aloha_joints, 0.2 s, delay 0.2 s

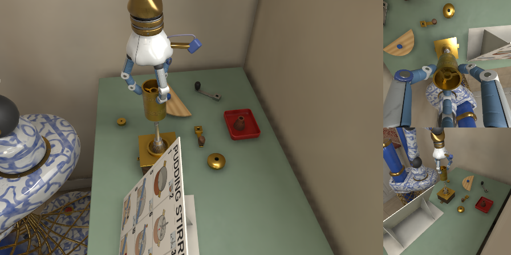R joints 28 8 -17 85 2 87 118, 357 -277 288, 0 0 -100, -96 -29 1, 47, tips 0 -32 146, 28 17 146, -26 15 146. Torso joints 489. Base. Camera 83 -666 699, 48 45 -75, 72 -69 4
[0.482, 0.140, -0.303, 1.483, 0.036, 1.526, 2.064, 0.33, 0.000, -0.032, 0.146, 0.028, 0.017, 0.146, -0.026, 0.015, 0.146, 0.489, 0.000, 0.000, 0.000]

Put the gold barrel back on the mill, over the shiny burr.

[0.474, 0.136, -0.301, 1.571, 0.035, 1.442, 2.072, 0.23, 0.000, -0.015, 0.140, 0.007, 0.004, 0.137, -0.006, 0.004, 0.137, 0.489, 0.000, 0.000, 0.000]
